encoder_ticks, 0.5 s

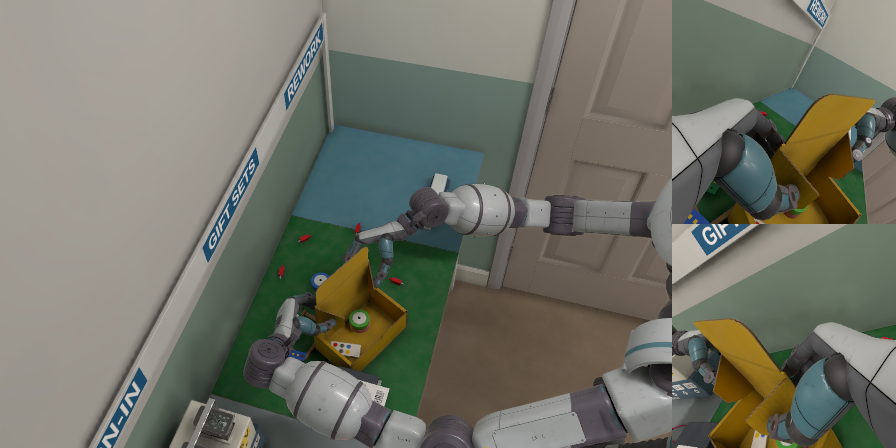R joints 68 23 -37 97 57 -53 56, 810 78 163, -8 83 -55, 100 8 -3, 45, tips 21 23 153, 30 88 155, 6 90 154. L joints 86 31 -35 51 108 -89 -11, 853 223 168, -53 -64 -56, -78 63 2, 38, tips 21 -31 152, 29 -87 154, 6 -90 154. Torso joints 431. Camera 378 974 1686, 30 -53 -79, -90 -43 -5
2823,2309,1629,3150,2699,1443,2685,45,21,23,153,30,88,155,6,90,154,3032,2405,1651,2627,3277,1037,1922,38,21,-31,152,29,-87,154,6,-90,154,431

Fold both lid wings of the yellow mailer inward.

2807,2286,1634,3179,2570,1428,2796,30,22,34,152,30,82,154,6,85,154,2983,2433,1669,2724,3267,1125,2004,33,22,-32,152,29,-84,154,6,-88,154,431
